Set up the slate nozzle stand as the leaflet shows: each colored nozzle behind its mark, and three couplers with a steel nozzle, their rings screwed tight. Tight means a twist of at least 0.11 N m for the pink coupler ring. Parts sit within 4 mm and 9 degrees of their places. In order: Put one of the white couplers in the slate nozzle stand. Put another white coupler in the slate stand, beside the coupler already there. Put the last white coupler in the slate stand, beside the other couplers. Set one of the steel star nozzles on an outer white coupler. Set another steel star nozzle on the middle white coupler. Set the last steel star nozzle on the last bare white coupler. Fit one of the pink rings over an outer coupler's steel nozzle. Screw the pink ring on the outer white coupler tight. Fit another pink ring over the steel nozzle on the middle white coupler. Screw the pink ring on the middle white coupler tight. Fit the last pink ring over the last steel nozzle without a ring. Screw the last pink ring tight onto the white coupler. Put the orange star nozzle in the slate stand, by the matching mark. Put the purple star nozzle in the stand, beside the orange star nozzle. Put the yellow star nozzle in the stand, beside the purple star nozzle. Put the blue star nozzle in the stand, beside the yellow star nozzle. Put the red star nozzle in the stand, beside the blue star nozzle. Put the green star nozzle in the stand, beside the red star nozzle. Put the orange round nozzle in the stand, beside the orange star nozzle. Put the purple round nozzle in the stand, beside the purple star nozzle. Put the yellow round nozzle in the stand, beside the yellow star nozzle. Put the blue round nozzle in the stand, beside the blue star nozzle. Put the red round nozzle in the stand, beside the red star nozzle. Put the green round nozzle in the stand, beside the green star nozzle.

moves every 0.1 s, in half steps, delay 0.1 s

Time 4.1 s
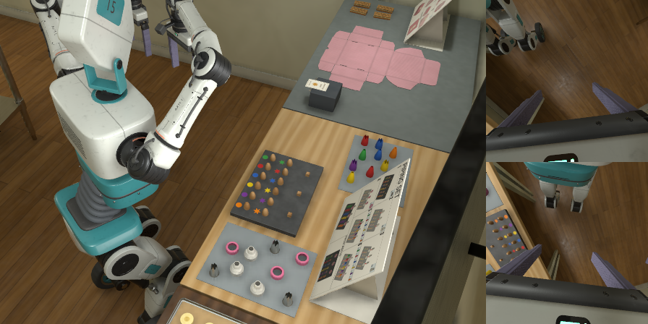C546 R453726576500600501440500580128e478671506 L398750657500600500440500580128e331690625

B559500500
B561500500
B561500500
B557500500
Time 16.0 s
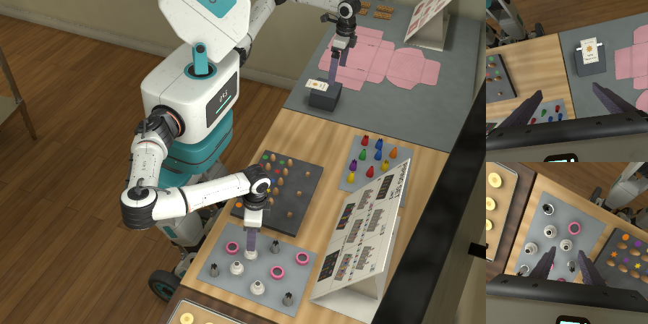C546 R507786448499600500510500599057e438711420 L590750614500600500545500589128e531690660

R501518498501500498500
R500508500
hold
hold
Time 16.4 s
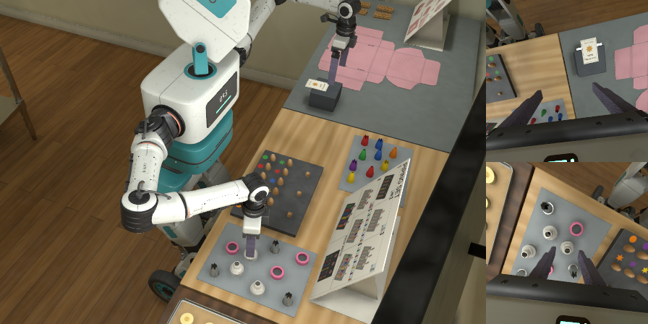C546 R507791448500600500510500599057e438713419 L590750614500600500545500589128e531690660

hold
hold
R518500498
R537500498
R539500497
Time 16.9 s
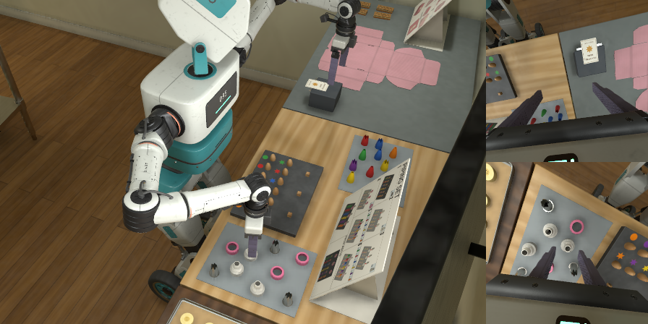C546 R509791447500600500510500599057e439712419 L590750614500600500545500589128e531690660

R531500496
R522500497e522492503
R515500499e516492503
hold
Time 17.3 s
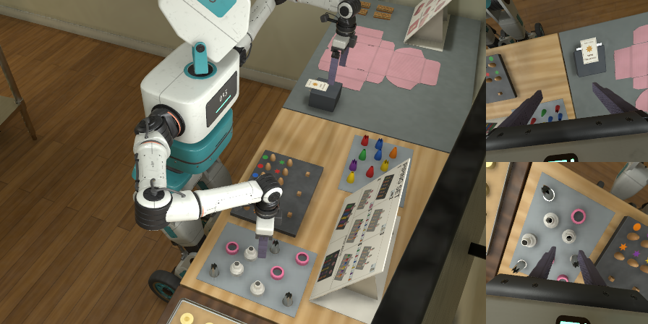C546 R516790447500600500510500599057e446711420 L590750614500600500545500589128e531689660

hold
hold
hold
R484510503
R467520503
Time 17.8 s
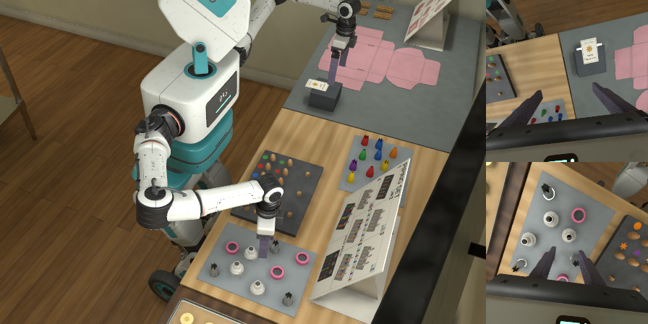C546 R516791447500600500510500599057e447711420 L590750614500600500545500589128e531689660

R458528505
R458532505
R474540502
R491546501
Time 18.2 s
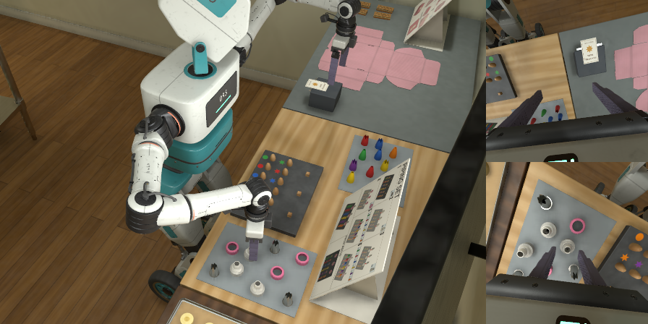C546 R508796448500600500510500599057e440714419 L590750614500600500545500589128e531689660

R500534500
R502518501
R500508500
hold
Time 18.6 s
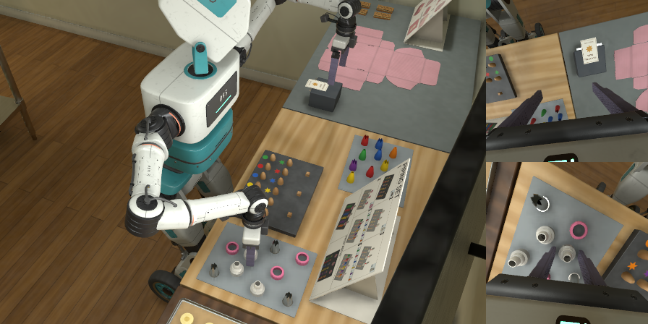C546 R507803448500600500510500599057e441716419 L590750614500600500545500589128e531689660

hold
hold
R500500500500500500460
R500500500500500500460
R500500500500500500460
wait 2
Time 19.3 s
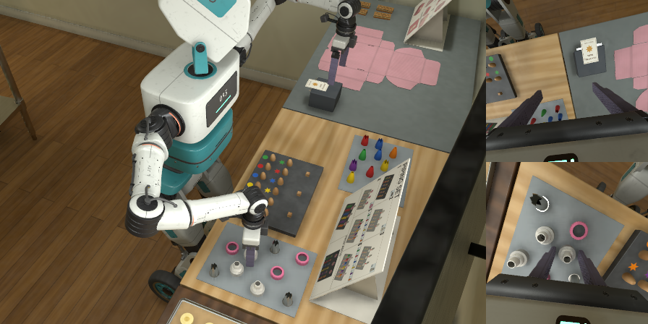C546 R507804448500600500510500599047e441717419 L590750614500600500545500589128e531689660

R500500500500500500460
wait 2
R502490501
R502472505
R514454522500502500500e518478504
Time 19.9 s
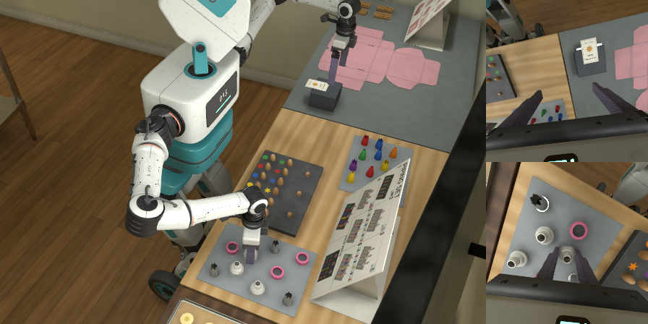C546 R507803448500600500510500599040e440716419 L590750614500600500545500589128e531689660

R529446546500506500500e542468508
R543452566499508502500e571466516
R551468579499510502500
R553482584500512500500
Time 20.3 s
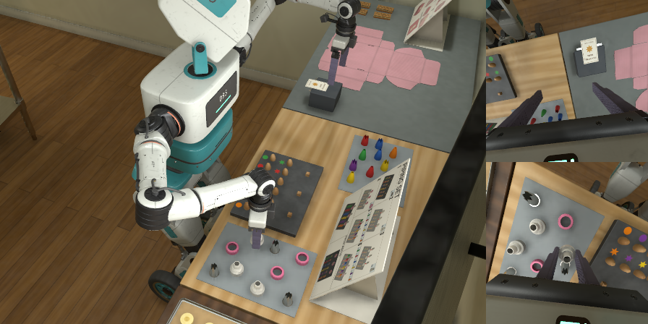C546 R513793457500600500514500599040e449710421 L590750614500600500545500589128e531690660

R553494586501512498500
R555498587503512499500
R557500587503512499500e586490546
R556500589501512498500e585490555
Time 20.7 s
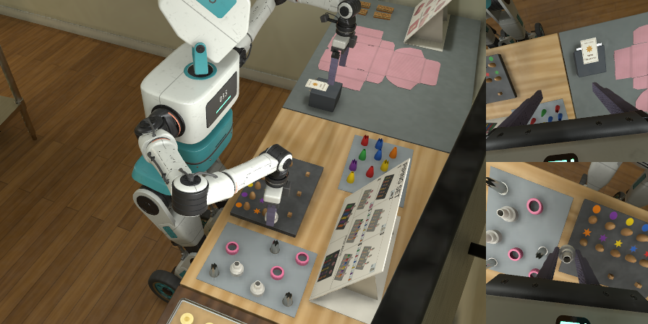C546 R525790476499600500523501597040e470707428 L590750614500600500545500589128e531690660

R554500588501512498500e579494559
R555500587501512498500
R555500587501512498500
R555500587501512498500
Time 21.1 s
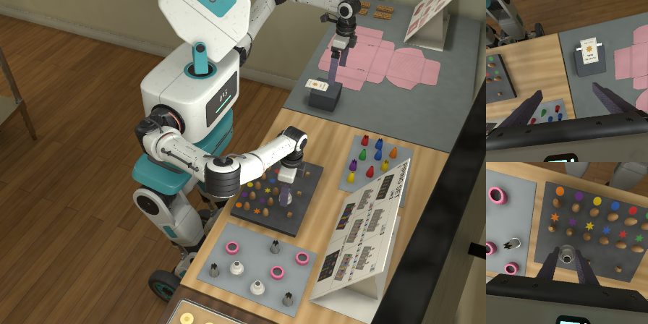C546 R537790496499600499533501595040e489706442 L590750614500600500545500589128e531689660

R555500585501512498500
R553502584501510498500
R550504581501506498500
R545506571501504498500
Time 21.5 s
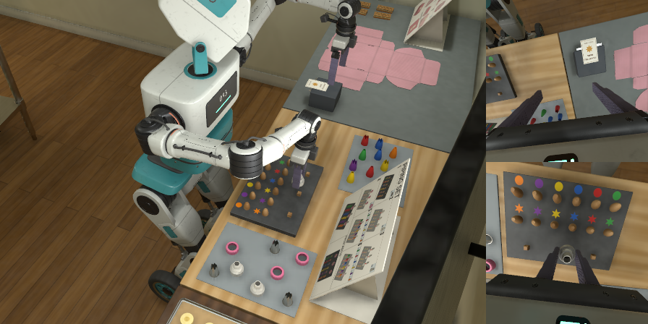C546 R550791515499600499541501591040e502708460 L590750614500600501545499589128e531689660

R536508555
R527512539e515504543
R519514526e509506529
R512512515e506512515
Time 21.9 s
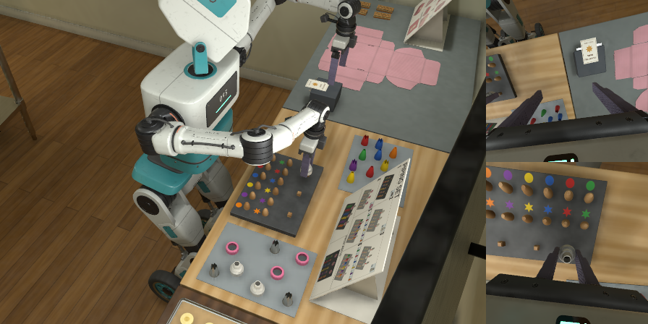C546 R558793528499600499543501590040e509711474 L590750614500600500545500589128e531689660

R504510506e502508505
R502506501e501502503
hold
hold
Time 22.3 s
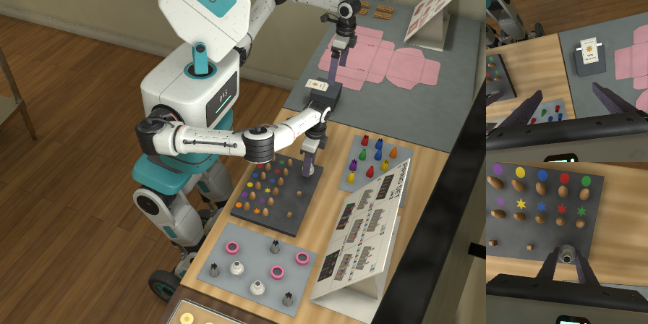C546 R559795530500600500543500590040e510713476 L590750614500600500545500589128e531689660

R503510499
R503520499
R500522500
R500516500
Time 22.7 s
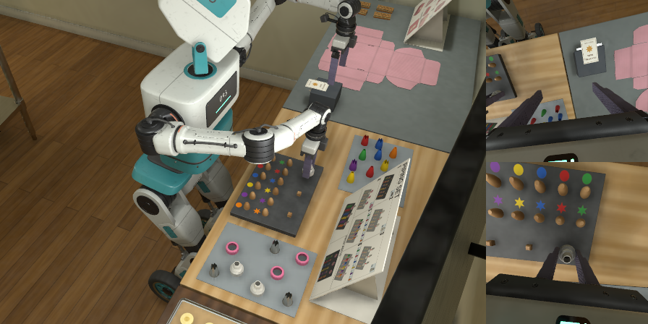C546 R560797530500600500543500590040e510714477 L590750614500600500545500589128e531689660

R499514502
R500512500
hold
hold
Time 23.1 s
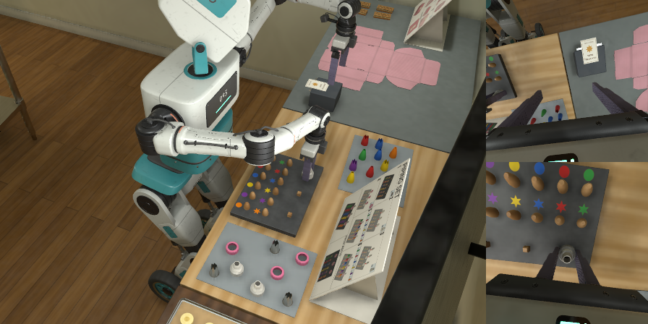C546 R560800530500600500543500590040e510715477 L590750614500600500545500589128e531689660

hold
R500504500500500500517
hold
hold
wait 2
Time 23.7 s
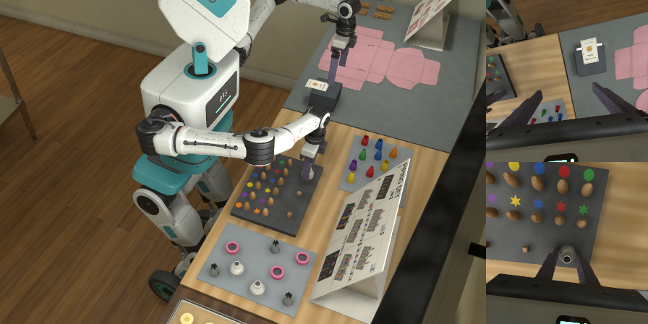C546 R560800530500600500543500590052e510716476 L590750614500600500545500589128e531689660

hold
R500492500
R500472500
R496446492
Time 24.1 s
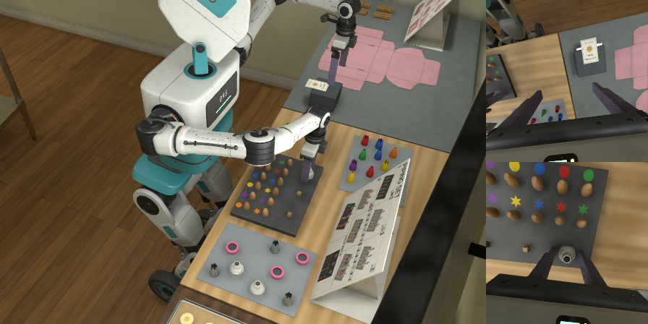C546 R560799530500600500543500590057e510715476 L590750614500600500545500589128e531690660

R484426478
R471430456500504500500
R456452432500506500500
R446476418501508503500
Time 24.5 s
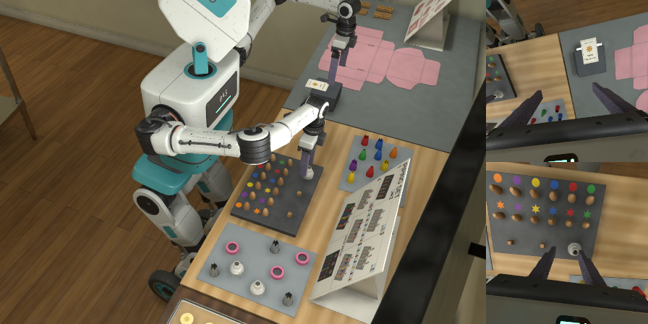C546 R555785523501600500544500590057e507707470 L590750614500600500545500589128e531689660

R441492412501510503500e447482414
R440500410499510502500e440484418
R440500410499510502500e436490423
R440502410499510502500
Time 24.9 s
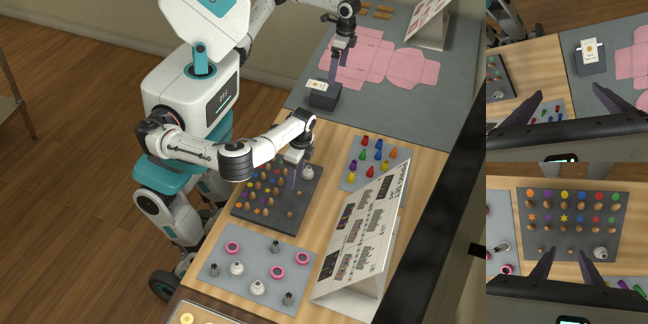C546 R542782504501600500551499586057e494702450 L590750614500600500545500589128e531690660

R440502411499510502500
R440502411499510502500
R442500410499510502500
R442500410499510502500e413502451
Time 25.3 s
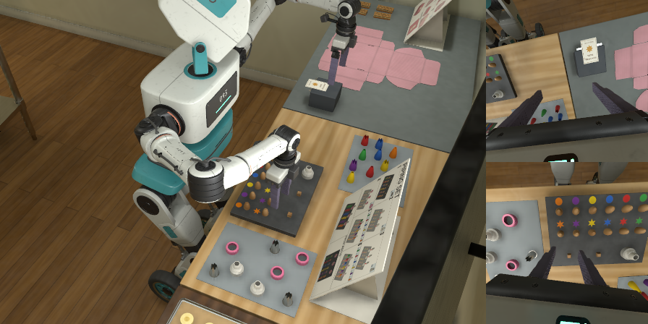C546 R530783486501600501556499583057e477703434 L590750614500600500545500589128e531690660

R441500412497510501500
R441500412497510501500
R440500411499510502500
R440500411499508502500
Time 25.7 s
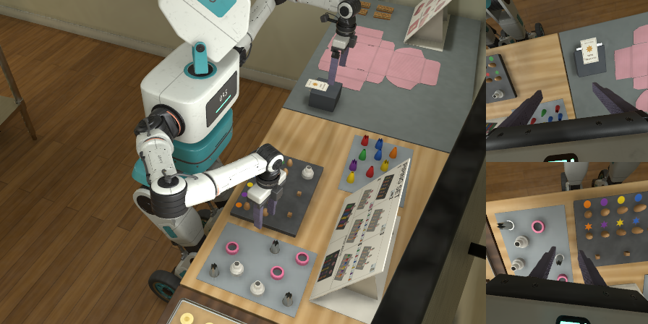C546 R515783464501600500563499577057e456705423 L590750614500600500545500589128e531689660

R441502412499508502500
R443508413499508502500
R444514417
R454522431497502501500
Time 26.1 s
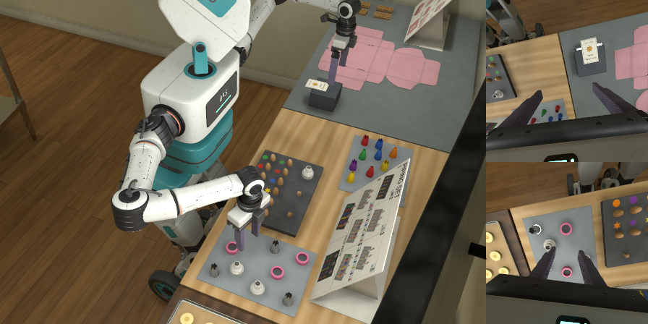C546 R504783447501600501567499574057e434711419 L590750614500600500545500589128e531689660

R468530453
R482530473
R494522487
R499512497
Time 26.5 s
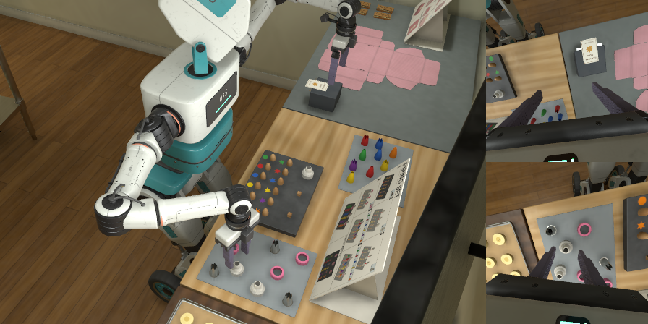C546 R496790435500600500568500573057e423717420 L590750614500600500545500589128e531689660

hold
hold
hold
R501522498e508496501
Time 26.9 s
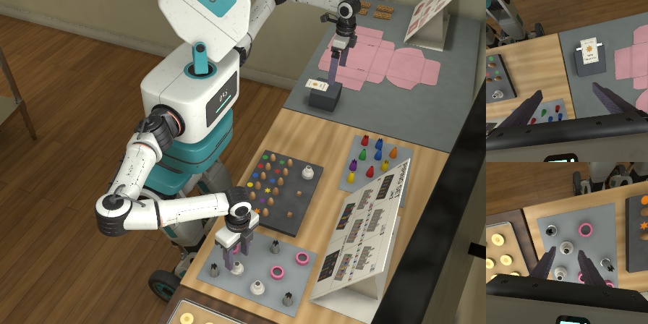C546 R496791435500600500568500573057e423717420 L590750614500600500545500589128e531689660

R501544498
R501552498
R500550500
R500536500
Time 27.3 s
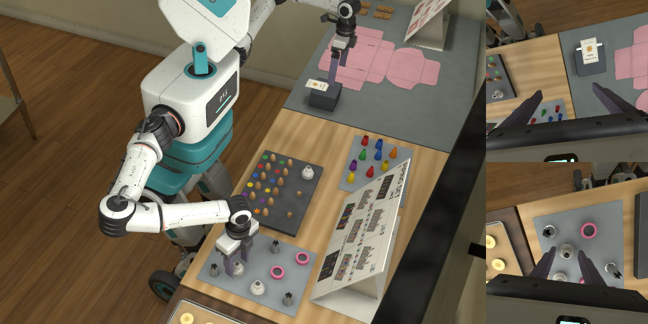C546 R496798435500600500568500573057e424717419 L590750614500600500545500589128e531689660

R500522500
hold
hold
hold
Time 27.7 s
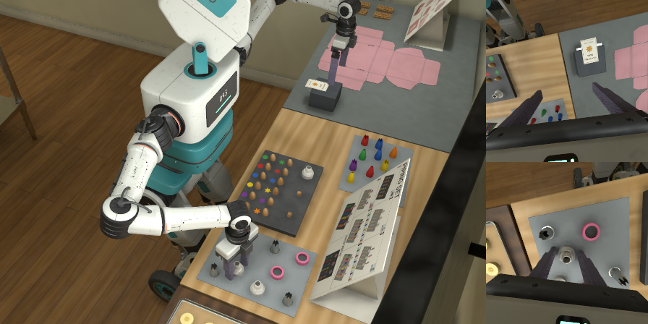C546 R496804435500600500568500573057e425719419 L590750614500600500545500589128e531689660

hold
R501500498500500500460
R500500500500500500460
R500500500500500500460
hold
R500500500500500500460
R500500500500500500490
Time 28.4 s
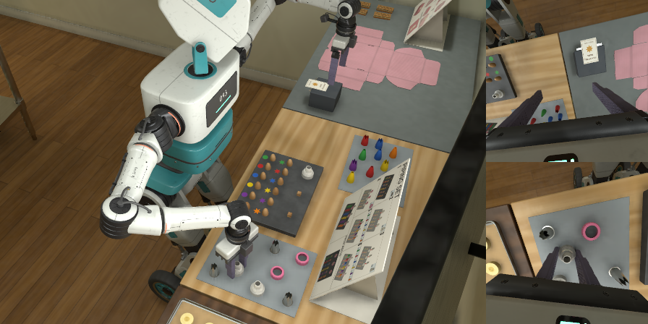C546 R496804435500600500568500573041e425719419 L590750614500600500545500589128e531689660

R502498501500500500490
R503480503500500500490
R509460511
R524450534502498501500
R541448559501496503500
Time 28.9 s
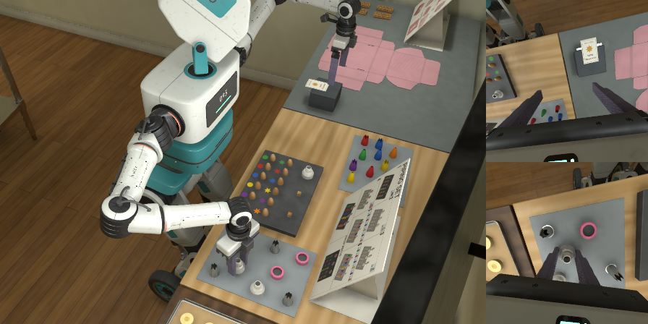C546 R497801435500600500568500573041e425718419 L590750614500600500545500589128e531689660

R553460573499494502500e582466501
R560476582500492500500e589466505
R564490585501494498500e597470514
R564496585501494498500
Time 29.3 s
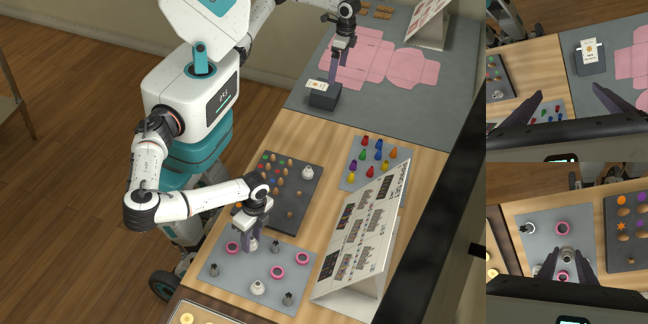C546 R508791451499600499565501576041e442711420 L590750614500600500545500589128e531689660

R564498585503492499500
R562500585503492499500
R562500585501494498500
R564500585501494498500e592490551
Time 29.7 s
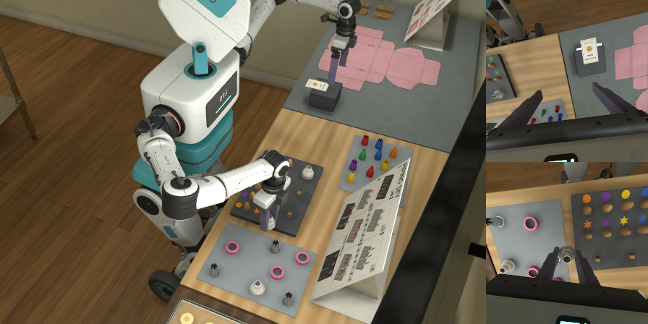C546 R522790470499600500561501580041e465707426 L590750614500600500545500589128e531689660

R564500585503494499500
R562500585501494498500
R560502582501494498500
R556504577501494498500
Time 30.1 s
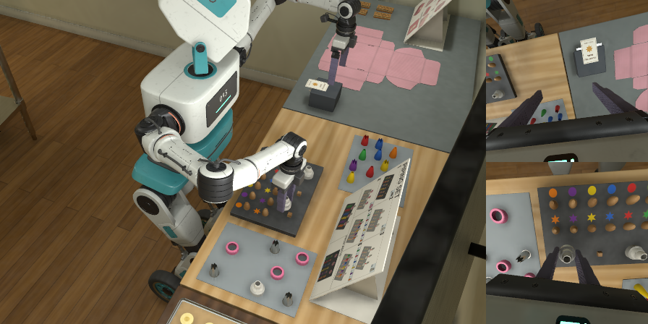C546 R535790487499600500557500582041e485706438 L590750614500600500545500589128e531689660

R548508563
R538512549
R526514534
R516514522e516502522
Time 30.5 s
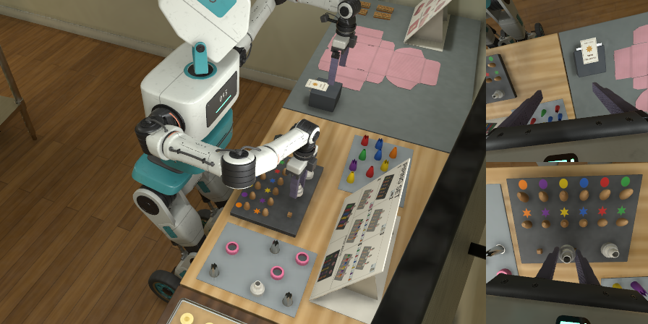C546 R547792504500600500555501584041e497709451 L590750614500600500545500589128e531689660

R507512511
R503508503
hold
hold
